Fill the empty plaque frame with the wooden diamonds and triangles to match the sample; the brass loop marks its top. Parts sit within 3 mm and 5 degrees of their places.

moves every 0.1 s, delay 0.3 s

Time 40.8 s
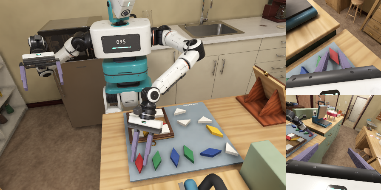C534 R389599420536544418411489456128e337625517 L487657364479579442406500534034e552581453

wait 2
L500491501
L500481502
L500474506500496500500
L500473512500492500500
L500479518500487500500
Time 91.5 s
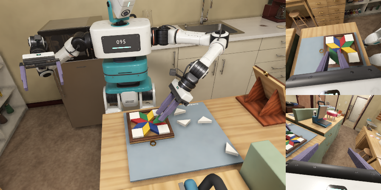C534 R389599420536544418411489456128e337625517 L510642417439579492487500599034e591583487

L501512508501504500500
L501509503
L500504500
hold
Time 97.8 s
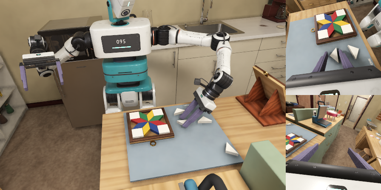C534 R389599420536544418411489456128e337625518 L539658420443582496493500600048e595587494

hold
hold
L500492500500500500494
L499483500
L495475502
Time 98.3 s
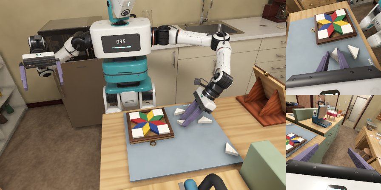C534 R389599420536544418411489456128e337625518 L539657420443582496493500600033e595587494

L488471505500499500500
L475475510
L464483514500498500500
L459490515
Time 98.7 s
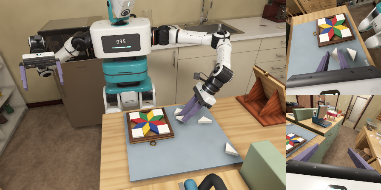C534 R389599420536544418411489456128e337625518 L536647421443582495492500600033e596585496

L458494515500498501500e498494497
L458497516500498501500
L458499517500498501500
L458503517501498501500
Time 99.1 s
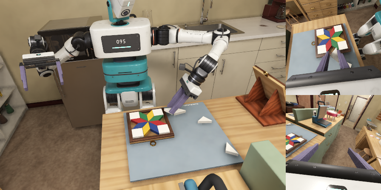C534 R389599420536544418411489456128e337625517 L516642428443582493489500599033e596582496

L460506516500498501500
L465509513500498501500
L472512511500498500500
L484513507500499500500
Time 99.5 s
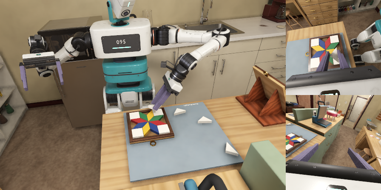C534 R389599420535544418411489456128e337625517 L500643435443582492486500599033e594582492

L494511503
L499507501
L500503500
L500501499
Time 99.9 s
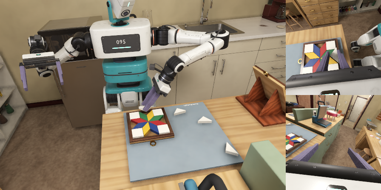C534 R389599420536544418411489456128e337625517 L492648438443582491484500599033e591583487

hold
hold
hold
L500503500
L500505500500499500500
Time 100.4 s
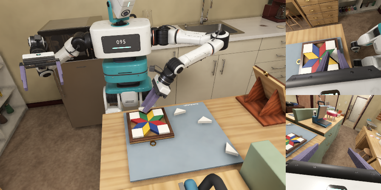C534 R389599420536544418411489456128e337625517 L492649438443582491484500599033e591583487

L500506500
L500506500
L500505499
L501502497e500497499
L501501497
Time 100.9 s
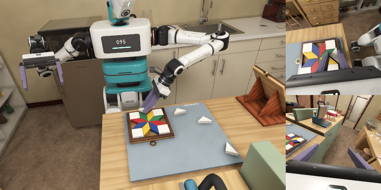C534 R389599420536544418411489456128e337625517 L492652438443582490483500599033e591584487

L500501498
L500502499
L500501499
L500501500
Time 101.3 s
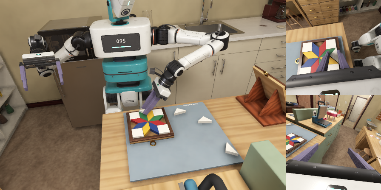C534 R389599421536544418411489456128e337625518 L492653437443582490483500599033e591583486

L500501500
L500501500
hold
hold
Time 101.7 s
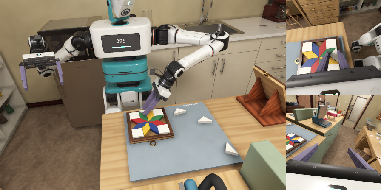C534 R389599420536544418411489456128e337625518 L492653437443582490483500599033e591584486

L500500500500500500514
L500500500500500500506
hold
hold
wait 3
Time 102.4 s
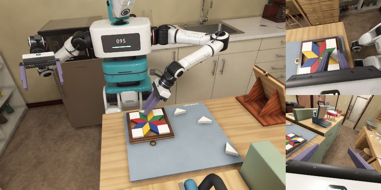C534 R389599420536544418411489456128e337625518 L492653437443582490483500599039e591584486

hold
L501493500
L504485501500500500509
L515481502500499500500
L527482504500497500500
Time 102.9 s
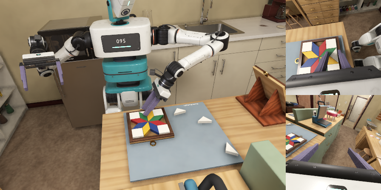C534 R389599420536544418411489456128e337625518 L492652437443582490483500599039e591583486

L535487506500496500500
L540491506500496500500
L542496506501495500500
L543499506501495500500
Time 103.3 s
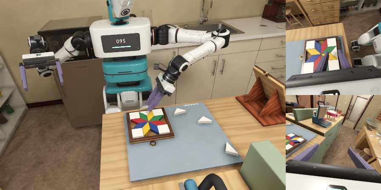C534 R389599420536544418411489456128e337625518 L501645438444582488480501598048e596582498

L543503506500495500500
L541506506500496499500
L535510505501496499500
L528513504501497500500
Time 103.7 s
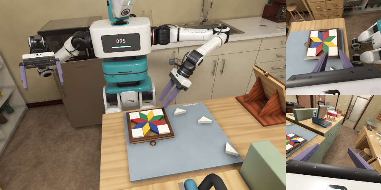C534 R389599420536544418411489456128e337625518 L520644441444582484473500596048e601584515

L516513502500498500500
L506512501
L501508500
L500503500
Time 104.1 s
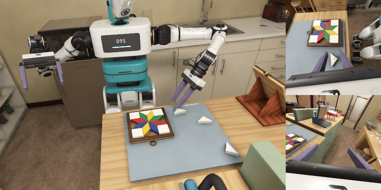C534 R389599420536544418411489456128e337625518 L534648443445582481468500595048e602585524

L500501500
hold
hold
L500506500
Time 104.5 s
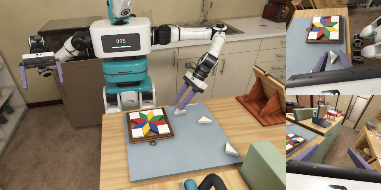C534 R389599420536544418411489456128e337625518 L535651443446582481467500594048e602585524

L500512500
L500513500
L500511500
L500508501
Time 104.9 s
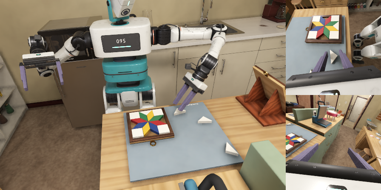C534 R389599420536544418411489456128e337625518 L535654443446582481467500594048e602585523

L500504500
hold
hold
L500500500500500500482
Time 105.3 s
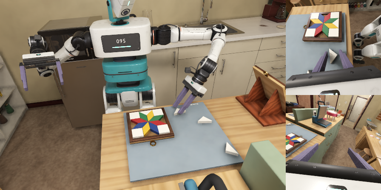C534 R389599420536544418411489456128e337625518 L535657443446582481467500594048e602586523

hold
hold
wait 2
L500500500500500500494
hold
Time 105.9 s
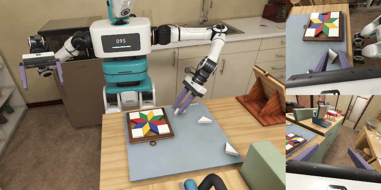C534 R389599420536544418411489456128e337625518 L535658443446582481467500594034e602586523

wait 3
L500492500
L499482499
L495474495500501500500
L489471488500502500500
L479476477500503500500
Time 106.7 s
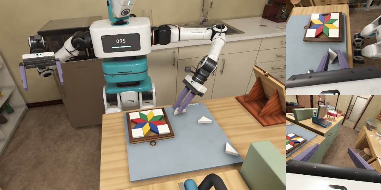C534 R389599420536544418411489456128e337625518 L535654443446582481467500594033e602585523

Re499500500 L472484469500504500500e494493454
L469491465500504500500e489490450
L468494464500504500500
L467497465499504500500
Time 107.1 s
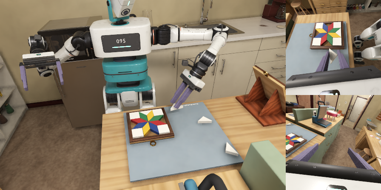C534 R389599421535544418411489456128e337625518 L526643434445582484472500596033e600583510

L467500464499504500500
L468503464499504501500
L469506465499504501500
L473509470499503500500
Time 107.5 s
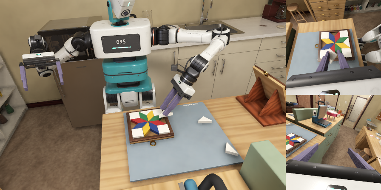C534 R389599420535544417411489456128e337625517 L511642418444582488478499598033e591581488

L478512476499502500500
L488513485499501500500
L496512494
L500508499
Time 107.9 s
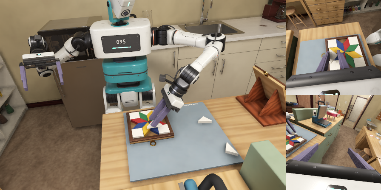C534 R389599420535544418411489456128e337625517 L499646404443582491484500599033e580582472

L500504500
hold
hold
hold
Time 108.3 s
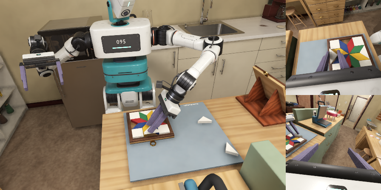C534 R389599420536544418411489456128e337625518 L498649403443582491484500599033e578584470

L500503500
L500506500
L500507500
L500506500
L500504501
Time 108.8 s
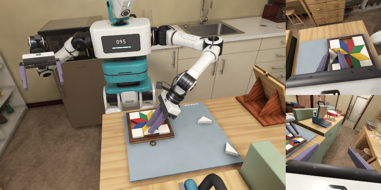C534 R389599420536544418411489456128e337625518 L498651403443582491484500599033e578585470

L500502502
L500501503
L499501503
L500502501
